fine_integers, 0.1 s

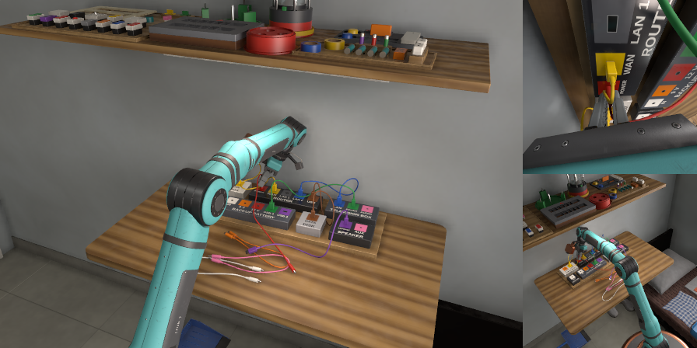R 878 224 72, -22 38 -90, -86 -50 0, 10. Base. Camera -248 -594 864, 71 52 -48, 59 -81 1
87816,22388,7232,-24792,14255,5781,1017,0,0,0

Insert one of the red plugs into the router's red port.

87818,22392,7380,-24757,14208,5726,2450,5,-6,0
